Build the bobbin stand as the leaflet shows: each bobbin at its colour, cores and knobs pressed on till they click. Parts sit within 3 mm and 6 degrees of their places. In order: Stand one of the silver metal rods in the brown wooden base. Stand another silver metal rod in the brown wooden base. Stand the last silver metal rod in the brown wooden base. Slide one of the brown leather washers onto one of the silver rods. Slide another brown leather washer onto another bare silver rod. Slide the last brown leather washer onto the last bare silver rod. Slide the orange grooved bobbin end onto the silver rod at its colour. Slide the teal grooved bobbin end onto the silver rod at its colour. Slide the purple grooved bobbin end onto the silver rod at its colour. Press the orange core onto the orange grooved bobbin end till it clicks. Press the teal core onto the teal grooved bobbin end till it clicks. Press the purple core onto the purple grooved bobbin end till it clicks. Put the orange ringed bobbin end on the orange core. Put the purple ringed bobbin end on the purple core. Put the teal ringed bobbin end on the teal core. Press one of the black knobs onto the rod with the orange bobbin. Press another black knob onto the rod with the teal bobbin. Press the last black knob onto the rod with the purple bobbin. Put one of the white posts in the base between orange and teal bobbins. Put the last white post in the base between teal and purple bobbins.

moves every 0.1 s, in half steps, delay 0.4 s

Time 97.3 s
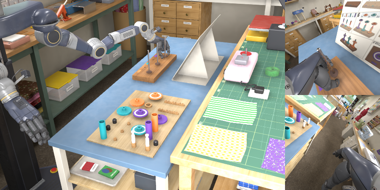C528 R401657479500600500586500448096t515488623i521606624m504606625r487607622l472604602e338671485 L524689722526594478436500423032t515485624i515421625m506457573r490460565l478460557e427656673

L472424504500500500500t499504500i499495500m500500502r500500502l500500501e489490519
L456412493t499502501i499498501l500501503
L441418475500504500500t499501501i499500501m500500502r500500502l500501502
L429438454t500499501i500501501m500500501r500500501l500500501
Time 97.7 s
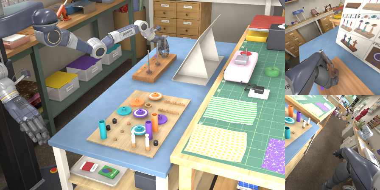C528 R401657479500600500586500448096t515488623i521606624m504606625r487607622l472604602e338671485 L523684723526594478436500423014t516474623i516433624m506457571r490459563l479460557e427655674

L424462435498506500500t500498500i500502500
L424484423498508500500t500500501i500501500
L425496417498508502500i500501500
L425500415498506502500e457552473
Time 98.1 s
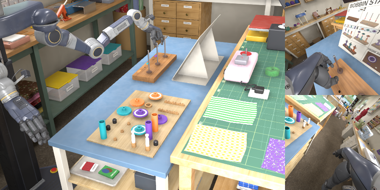C528 R401657479500600500586500448096t515488623i521606624m504606625r487607622l472604602e338671485 L509667716526594478435501424018t515476624i515430626m506457574r490460566l479461559e421659676

L427502414500506502500e458548471
L431504412500508502500e464544466
L439508406498508502500e468540460
L448510403498508502500e472538458
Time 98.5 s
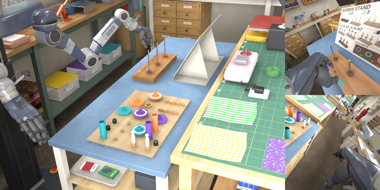C528 R401657479500600500586500448096t515488623i521606624m504606625r487607622l472604602e338671485 L495666701526594477432500426017t515476625i515430626m506457574r490460566l479461560e412672671

L456510397498508500500e477534457
L464512396498508500500e479530457
L472514392498506502500e482524457
L480516391500506502500e486520459
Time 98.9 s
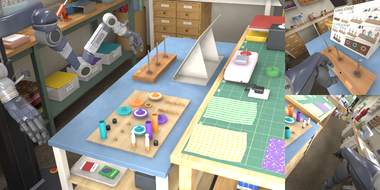C528 R401657479500600500586500448096t515488623i521606624m504606625r487607622l472604602e338671485 L481668678524594476428500430017t515476625i515430626m506457574r490460566l479461560e404681662

L488518391500506500500
L496520394498506500500
L502520394498506502500
L508520394500506500500
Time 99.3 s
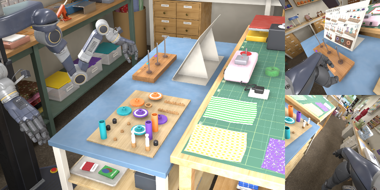C528 R401657479500600500586500448096t515488623i521606624m504606625r487607622l472604602e338671485 L476671658523594475426500433017t515476625i515430626m506457574r490460566l479461560e400687652

L512520395500506500500
L514520395500506500500
L514520395500506500500e527494490
L514520395498506500500e533492490
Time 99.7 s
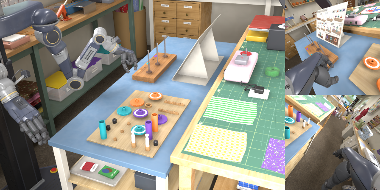C528 R401657479500600500586500448096t515488623i521606624m504606625r487607622l472604602e338671485 L477676631522594474423500436017t515476625i515430626m506457574r490460566l479461560e399689645

L514520399498506500500e535492484
L513520407e535490480
L508518428500504500500e527492484
L505514452
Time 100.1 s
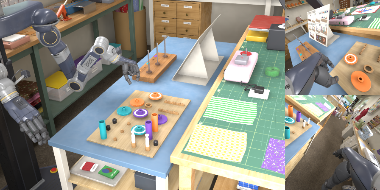C528 R401657479500600500586500448096t515488623i521606624m504606625r487607622l472604602e338671485 L480680611521594473421500439017t515476625i515430626m506457574r490460566l479461560e405688642

L501508478
hold
L498500502
hold
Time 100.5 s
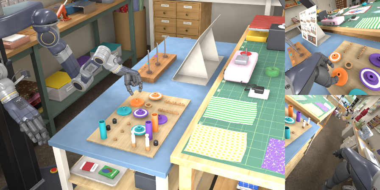C528 R401657479500600500586500448096t515488623i521606624m504606625r487607622l472604602e338671485 L483684594520594473419500441017t515476625i515430626m506457574r490460566l479461560e411686638

hold
hold
L500500504
hold
hold
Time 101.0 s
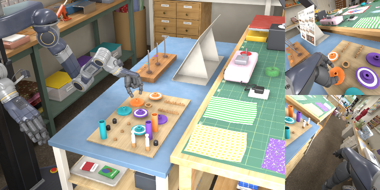C528 R401657479500600500586500448096t515488623i521606624m504606625r487607622l472604602e338671485 L483684593520594472419500441017t515476625i515430626m506457574r490460566l479461560e411686638

hold
L500514502
L500530502
L500536502
L500528500
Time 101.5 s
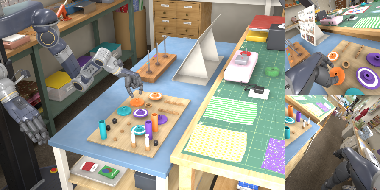C528 R401657479500600500586500448096t515488623i521606624m504606625r487607622l472604602e338671485 L483685594520594472419500441017t515476625i515430626m506457574r490460566l479461560e411687638

L500516500
hold
L498498502
Lt500494499i500505500
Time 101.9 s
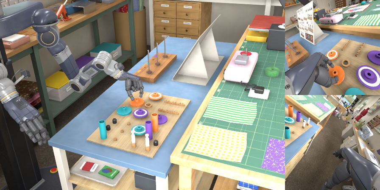C528 R401657479500600500586500448096t515488623i521606624m504606625r487607622l472604602e338671485 L483691594520594472419500442017t515476625i515430626m506457574r490460566l479461560e405689637

Lt500493500i500506500
Li500506500
Lt500495500i500506500
Lt500494500i500506500
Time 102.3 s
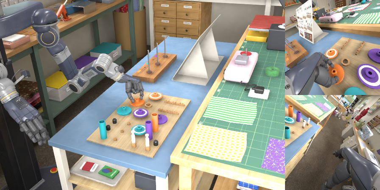C528 R401657479500600500586500448096t515488623i521606624m504606625r487607622l472604602e338671485 L483692594520594472419500441016t515475625i515431626m506457574r490460566l479461560e405689637

Lt500496500i500502500
Lt500494498i501506498m500500499r500500499
Lt501489496i502512496m500500497r500500497l500500497
Lt501485494i502516494l501500497
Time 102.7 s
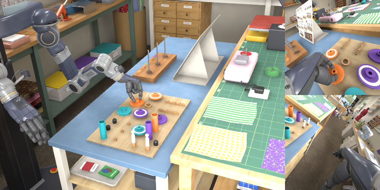C528 R401657479500600500586500448096t515488623i521606624m504606625r487607622l472604602e338671485 L483692594520594472419500441006t515468625i515438626m506457574r490460566l479461560e405689637

Lm500500497r500500497
Lt502484495i503515495m500500497r500500497l501499498
L498488502m500500497r500500497l501500498
L498476502m500500497r500500497l500500498
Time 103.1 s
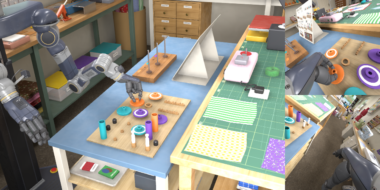C528 R401657479500600500586500448096t515488623i521606624m504606625r487607622l472604602e338671485 L483692594520594472419500441004t515467624i515439625m506457572r490460564l479461557e405689637

L498464500m500500497r500500497l500500498
L498458500
L498460502m500500497r500499497l500499498
L500466502e530486506
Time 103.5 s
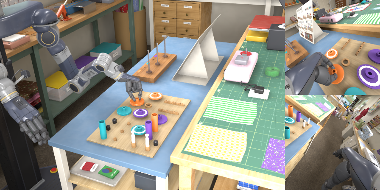C528 R401657479500600500586500448096t515488623i521606624m504606625r487607622l472604602e338671485 L483689594520594472419500441004t514467624i517439626m507457568r490460560l479460555e406688637

L500480500m500500497l500499498e520490505
Lt503485496m500499498r499499499e508496502
hold
hold
